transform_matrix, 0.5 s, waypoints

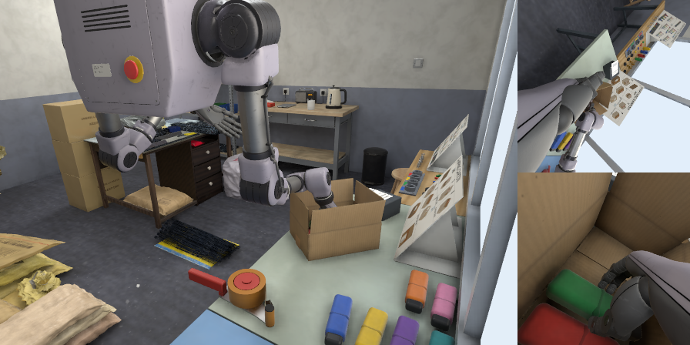R 454 -272 49, -12 30 -95, 61 -73 -31, 44, tips 15 19 124, 23 77 126, 5 79 125, -14 79 122, -33 73 109. L 461 82 469, -5 -96 27, -42 26 87, 29, tips 55 -104 74, 30 -143 97, 5 -153 102, -20 -147 95, -44 -122 85. Base. Camera -518 -530 646, 83 44 -35, 46 -89 -3
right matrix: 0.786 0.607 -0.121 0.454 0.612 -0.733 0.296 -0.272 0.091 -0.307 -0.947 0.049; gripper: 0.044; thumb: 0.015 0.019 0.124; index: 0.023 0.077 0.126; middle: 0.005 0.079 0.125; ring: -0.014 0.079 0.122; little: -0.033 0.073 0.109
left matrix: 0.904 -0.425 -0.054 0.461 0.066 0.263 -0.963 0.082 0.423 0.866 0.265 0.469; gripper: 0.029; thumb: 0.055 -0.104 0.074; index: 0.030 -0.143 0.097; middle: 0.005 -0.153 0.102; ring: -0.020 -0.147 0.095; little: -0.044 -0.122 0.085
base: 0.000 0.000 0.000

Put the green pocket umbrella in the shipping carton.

right matrix: 0.786 0.606 -0.121 0.454 0.612 -0.734 0.296 -0.272 0.090 -0.307 -0.947 0.049; gripper: 0.050; thumb: 0.015 0.014 0.124; index: 0.023 0.081 0.126; middle: 0.005 0.083 0.125; ring: -0.014 0.083 0.122; little: -0.035 0.077 0.109
left matrix: 0.904 -0.425 -0.054 0.461 0.066 0.262 -0.963 0.082 0.423 0.866 0.265 0.469; index: 0.030 -0.144 0.097
